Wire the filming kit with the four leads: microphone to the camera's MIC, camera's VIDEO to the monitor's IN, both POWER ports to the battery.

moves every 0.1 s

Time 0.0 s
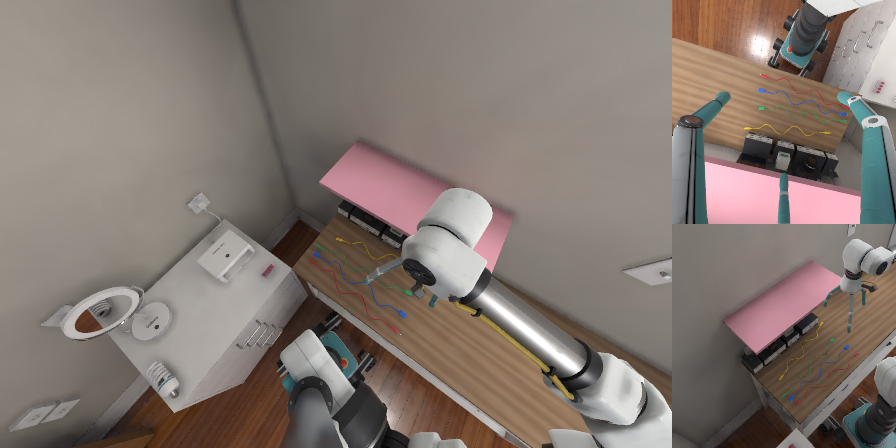C562 R542646291500600500435500576175t500404700i583548700m417548700e593590218

R498499500t500502500i498499500m502499500
Rt500507500i493496501m507496501
Rt500525505i477487506m523487506
Rt500531506i473485506m527485506
Rt500531505i473485505m527485505
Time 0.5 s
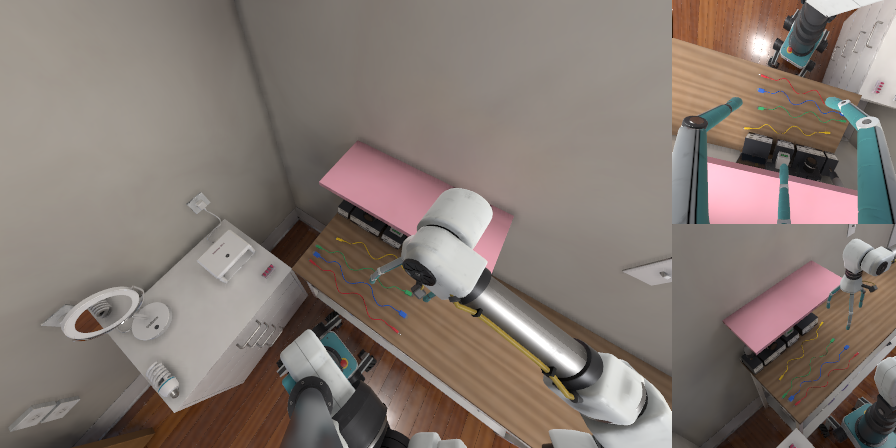C562 R542646291500600500435500576132t500428704i563536705m437536705e593590218

Rt500531502i473484502m527484502
Rt500531500i474484500m526484500
Rt500527498i477486498m526485498
Rt500519496i484491496m521488496
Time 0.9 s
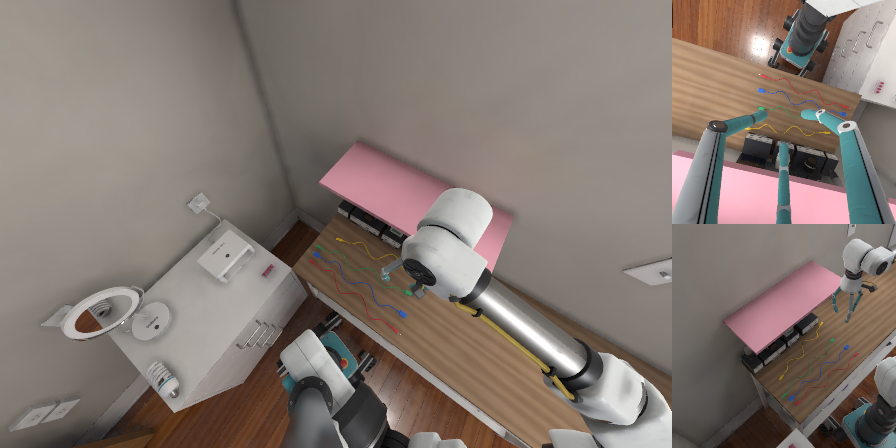C562 R542646291500600500435500576054t500468705i530517706m471517706e593590218

Rt500512495i489494496m515491495
Rt500509495i491495495m511494495
hold
Rt500502499
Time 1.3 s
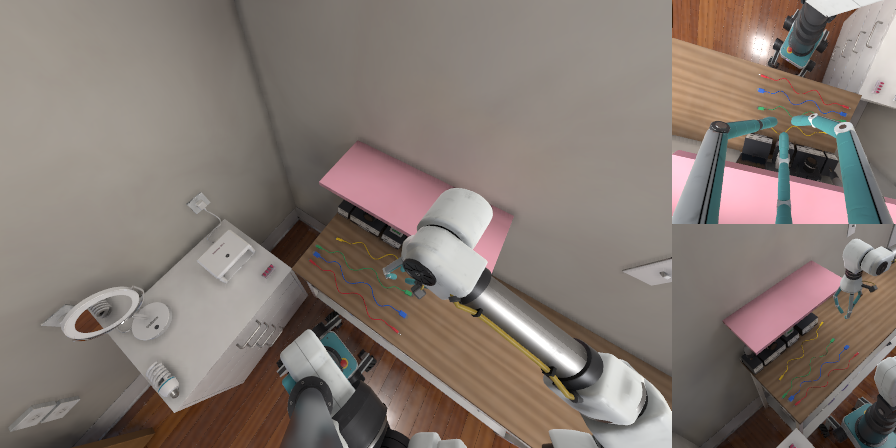C562 R542646291500600500435500576021t500482699i517509700m488507700e593590218

hold
hold
hold
hold
R497499500
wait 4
B497501505
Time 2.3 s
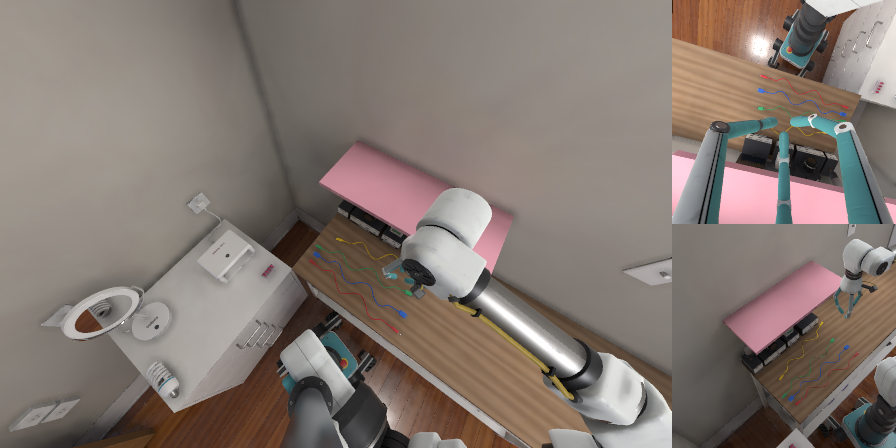C562 R542646291500600500435500576020t500482699i516509700m489507700e593590218

B488502519
B476503538
B467504553
R495498501 B462505561
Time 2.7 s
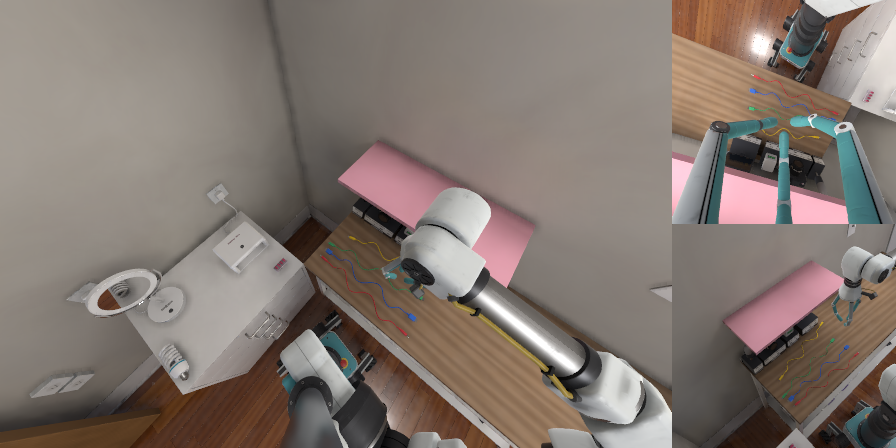C562 R541646292499600500435500576020t500482699i516509700m489507700e592590219

B461504561
B465504555
B473503543
B484502526
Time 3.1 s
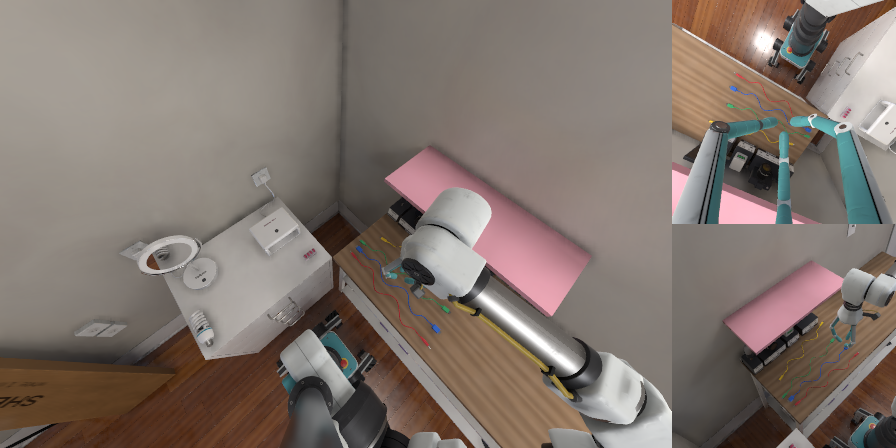C562 R542646291500600500435500576020t500482699i516509700m489507700e594590218

hold
hold
hold
hold
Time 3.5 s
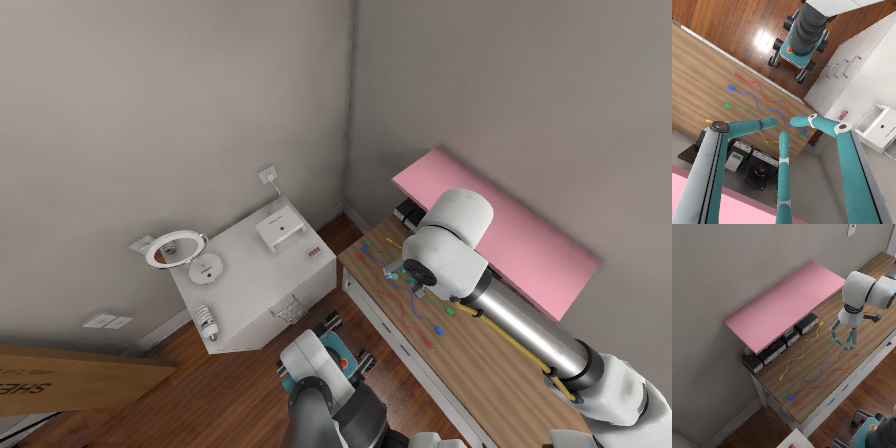C562 R542646291499600500435500576020t500482699i516509700m489507700e593590217

hold
hold
hold
hold
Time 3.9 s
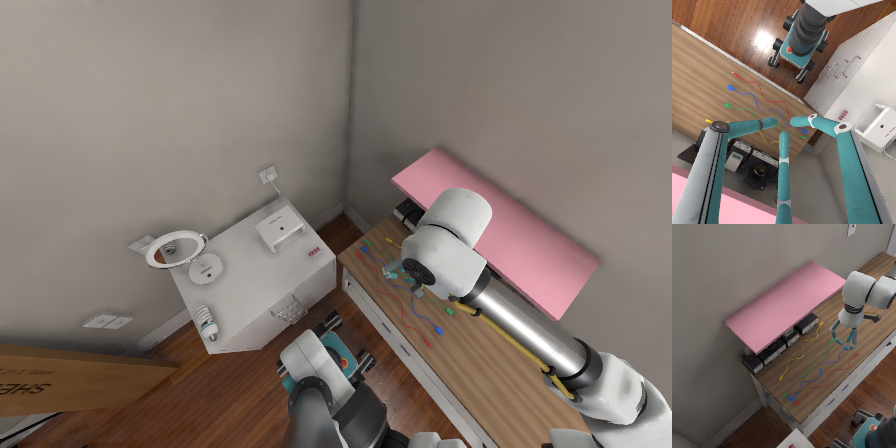C562 R542646291500600500435500576020t500482699i516509700m489507700e593590218

hold
R506507500501502498500
R515516500501505497500
R526528500502509495500
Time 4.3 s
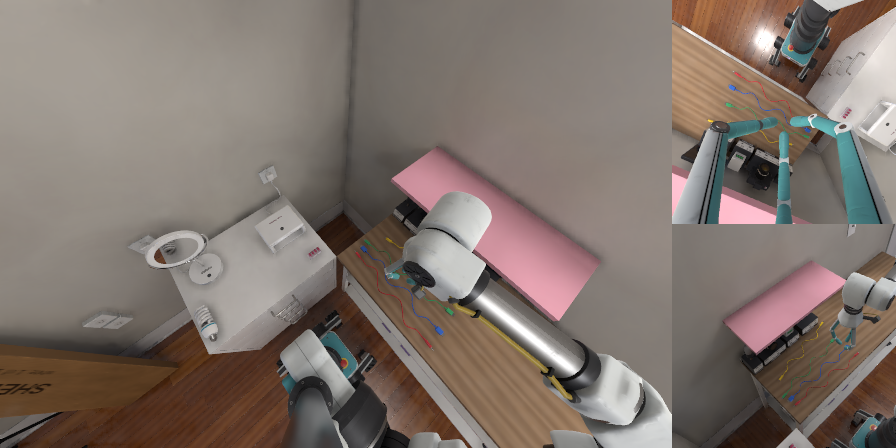C562 R545649292502600501437500578020t500482699i516509700m489507700e594591217

R534536500503512493500
R540544501504514491500e516513484
R543549501504516489500e515512484
R544552500505517489500
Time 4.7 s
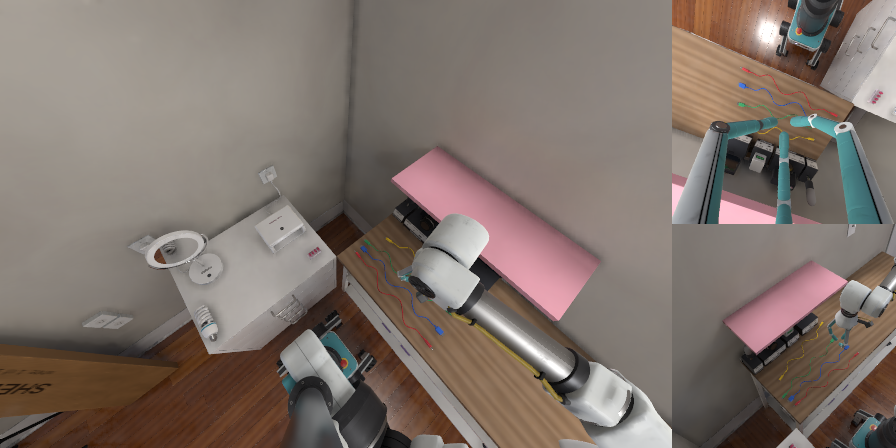C562 R559663292511599503450503587020t500482699i516509700m489507700e599595213

R545553500505518488500
R545554500505519488500
R545554501505519488500
R544554501505520487500e511516502
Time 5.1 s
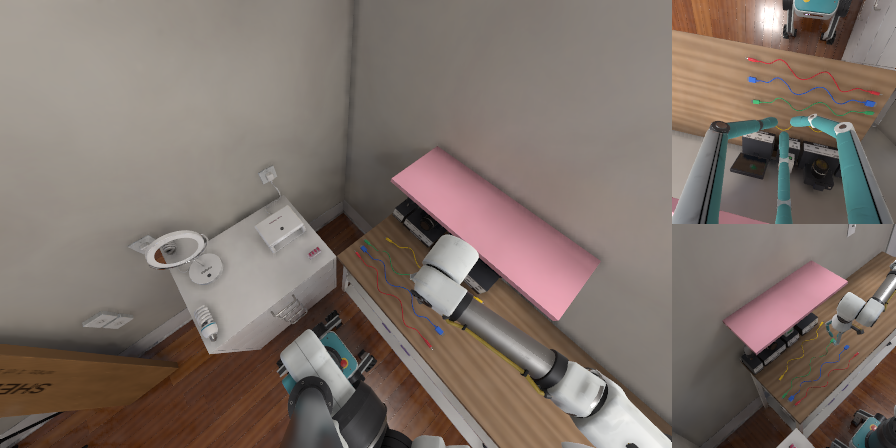C562 R575681293525597505470503595020t500482699i516509700m489507700e603600211

R545553501506520487500e511517503
R546552502506520487500e509517508
R546552502506520487500
R547552502506521487500
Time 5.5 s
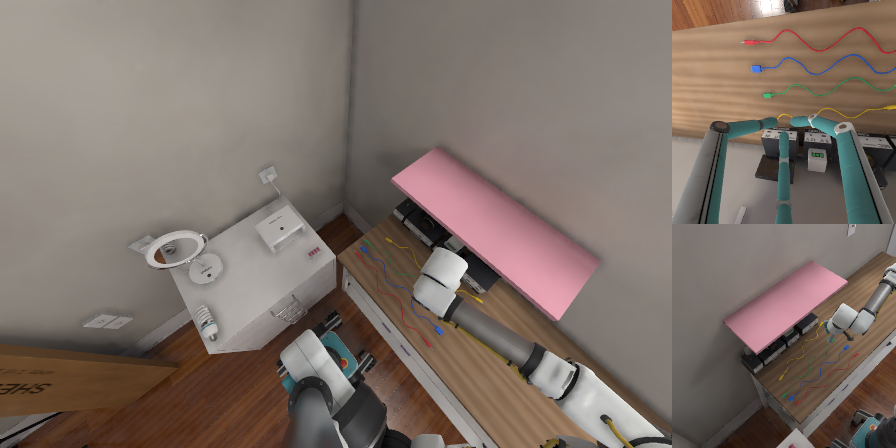C562 R591698293539592503493500600020t500482699i516509700m489507700e606605214

R547551502506521486500
R547549502506521486500
R548546502506521486500
R548543502506521486500
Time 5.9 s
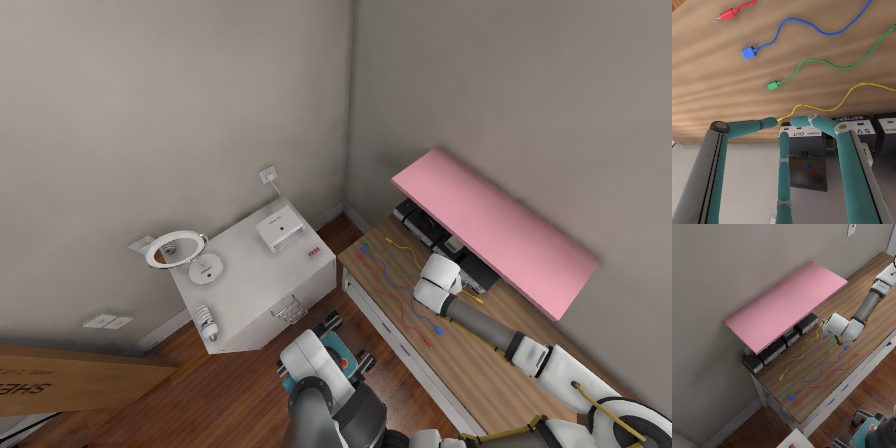C562 R608714293552585497517493598020t500482699i516509700m489507700e609614220

R549540503506521486500e505527522
R549537503506521486500
R550535503506521486500
R550532503506521486500e509543516
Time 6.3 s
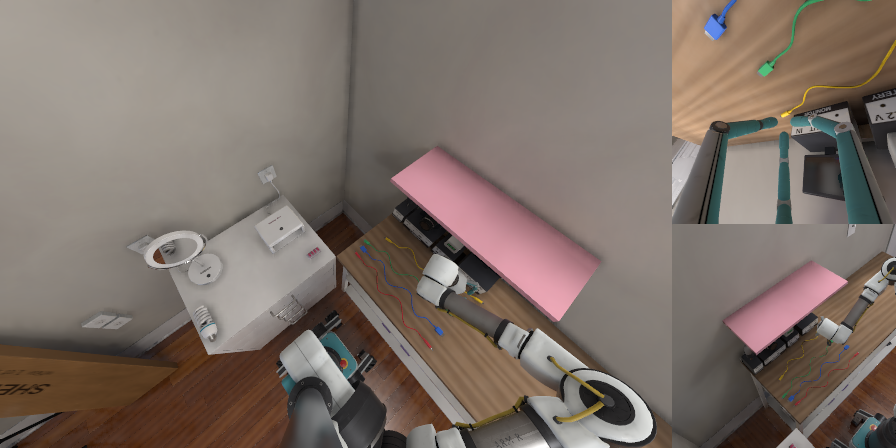C562 R624725293563577488538483591020t500482699i516509700m489507700e610622227

R550530503506521486500e508547517
R545527503505519488500
R539523502504516489500
R528520502503511492500
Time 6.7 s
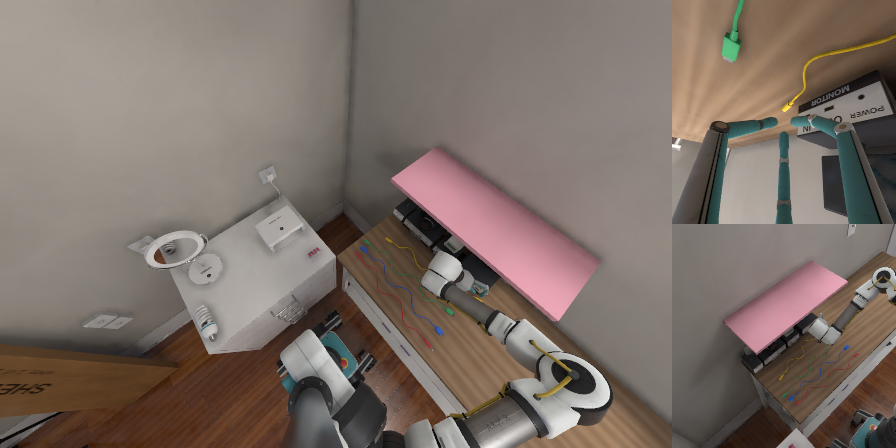C562 R638733294568570479552474581020t500482699i516509700m489507700e612636233

R518517501502507494500
R509512500502504497500
R504506500501502498500
hold
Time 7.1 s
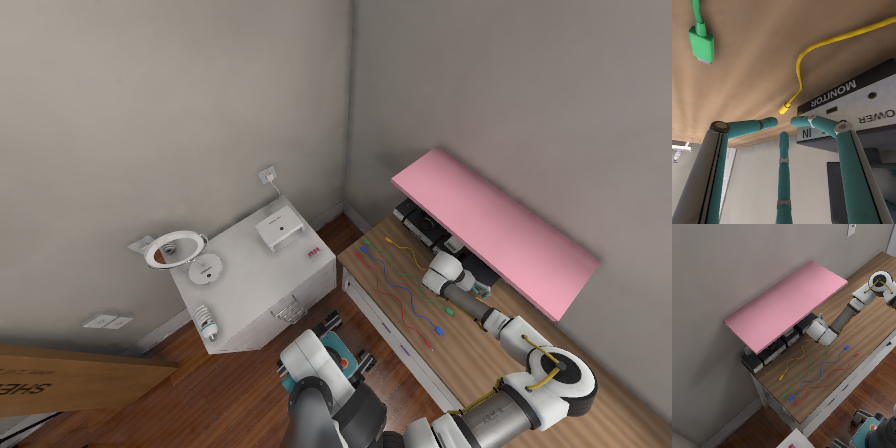C562 R644738294570567476556469577020t500482699i516509700m489507700e612641235

hold
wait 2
R502502499
R506507498500501500500e504514496
R510512497500502500500e506523494
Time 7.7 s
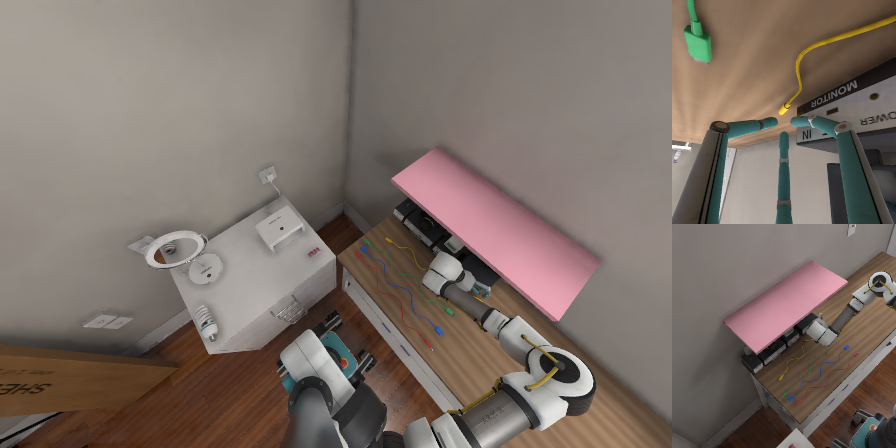C562 R645739294570567476556469577020t500482699i516509700m489507700e612642235

R510516497500503500500e505525496
R508516497
R504514498
R502511499
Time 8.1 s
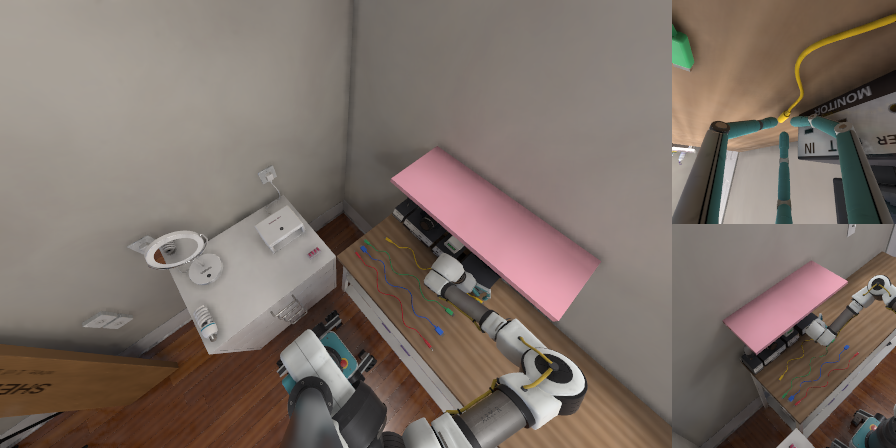C562 R648744293570567474558469575020t500482699i516509700m489507700e613648234

R500509500i499500500
R499506500
Ri499501500
hold
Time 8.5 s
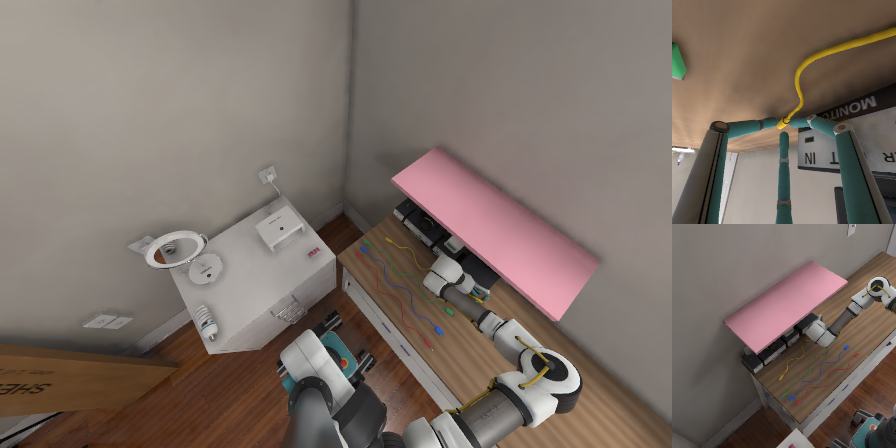C562 R648747293570567474558469575019t500482699i514508699m489507700e613650235

Ri502502501
Ri504502501
Ri506502502
Rt500514497i486491494
Rt500514496
Rt500514497
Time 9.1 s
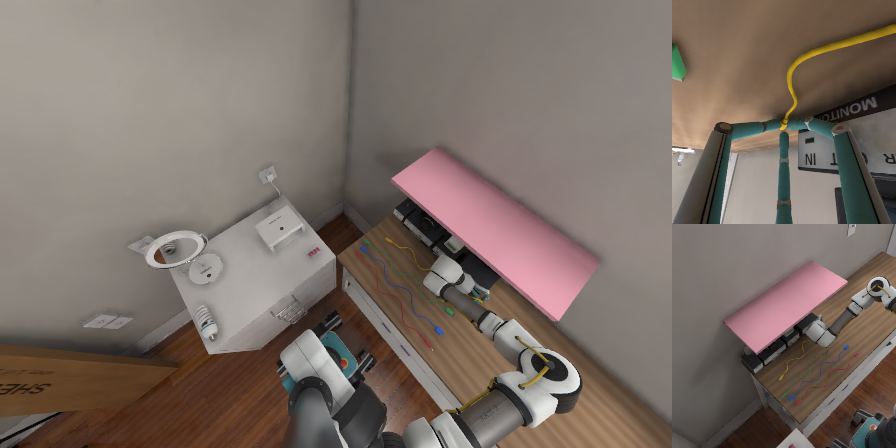C562 R648747292570567474558469575009t500490698i506507697m489507700e613650235

Rt500515495
Rt500515495i494492497
Rt500516493
Rt500514494
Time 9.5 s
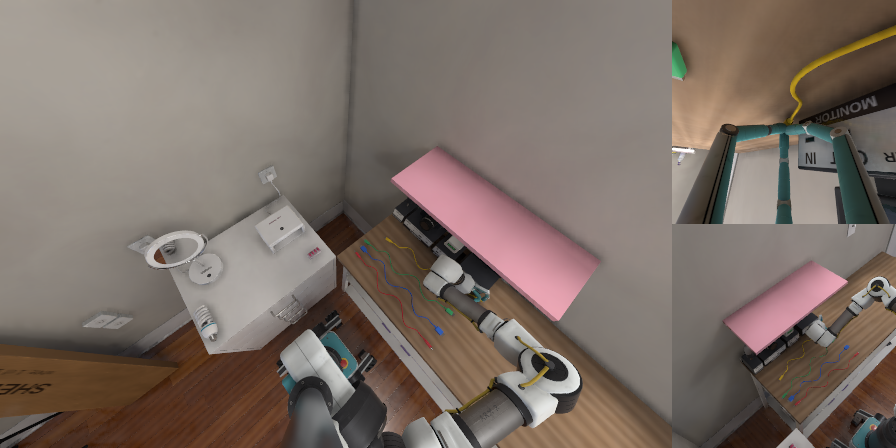C562 R648747293570567474558469575002t500499695i501508695m489507700e613650235

Rt500512497
Rt500509498i498491498
Rt500507498i495490497
Ri493490496
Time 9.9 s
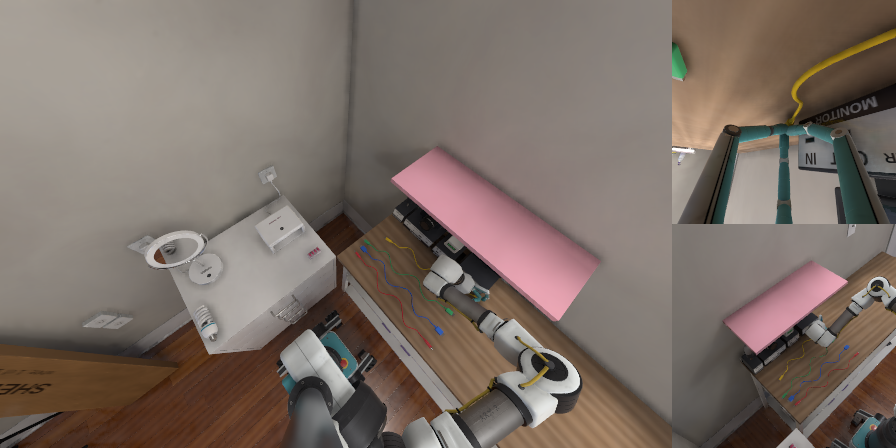C562 R648747292570567474558469575003t500501696i500509695m489507700e613650235

Ri491490495
Ri490491495
Ri490491494
Ri490491494
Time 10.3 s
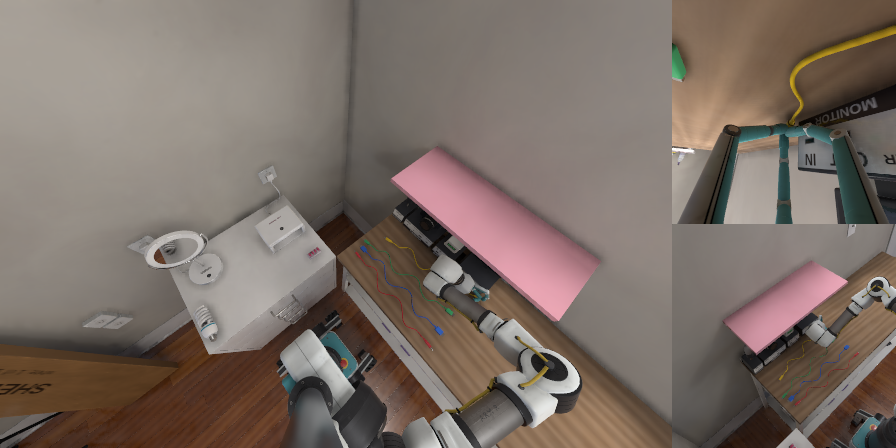C562 R648747292570567474558469576003t500501696i498509694m488507700e613650235

Ri489491494
R500498500
Ri490491494
R500498500
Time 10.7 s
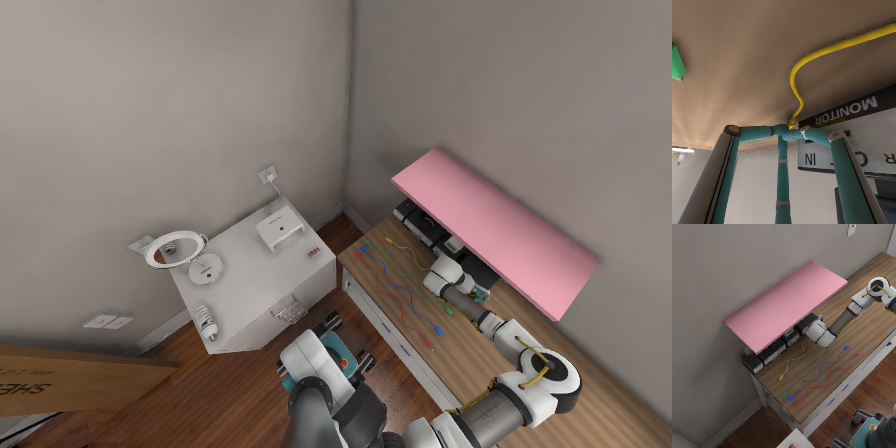C562 R648747292570567474558469575007t500502696i492508692m485506700e613650235

Ri494492496
hold
Ri493492496
Ri492492495
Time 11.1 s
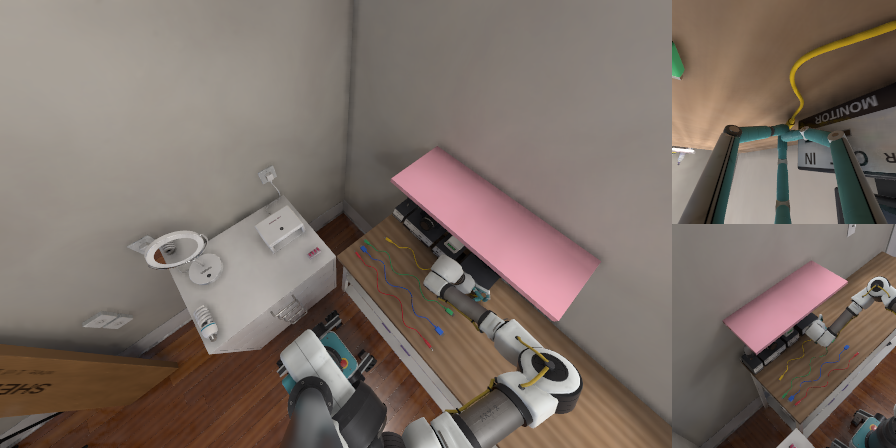C562 R648747292570567474558469575008t500503695i491507691m485506700e613650235

R498497500
R496493501500499500500t500505498
R493488502500497500500i493492495
R488484505501493500500
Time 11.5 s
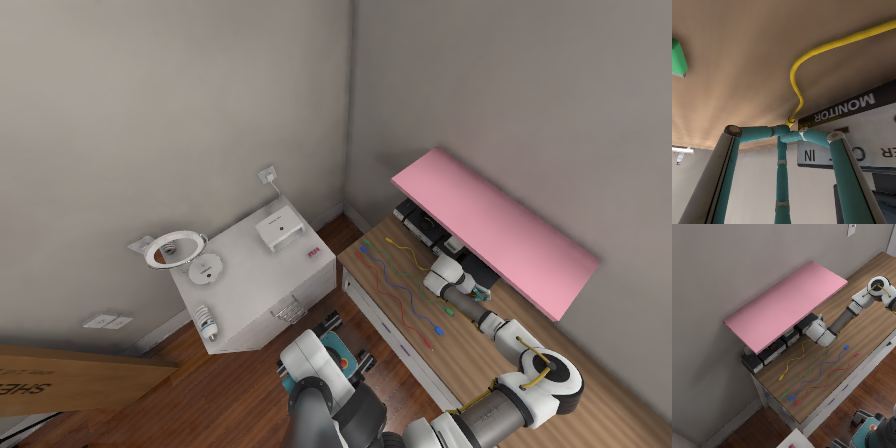C562 R648746293570567474557469576010t500504695i489507690m484506701e613649234

R484484508501490500500
R482486510501489500500
R483489510501490499500
R486493509501492499500
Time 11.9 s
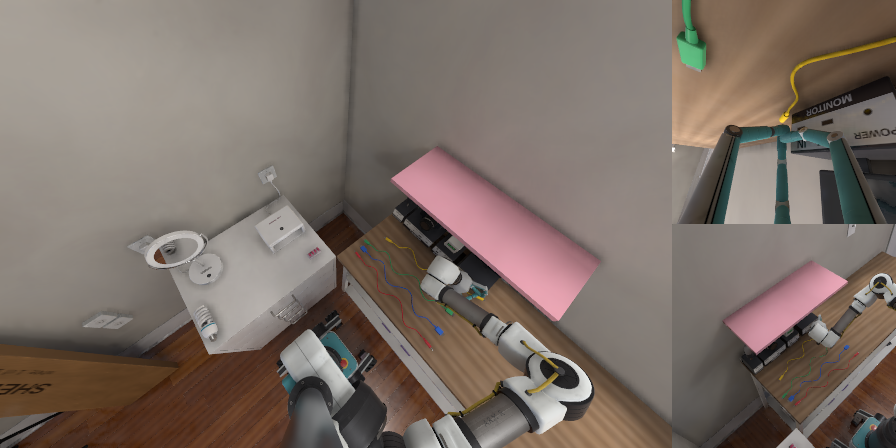C562 R643741296572567483548468581010t500504695i489506689m483505701e614646232

R489495507501494500500e499495501
R493497504
hold
hold
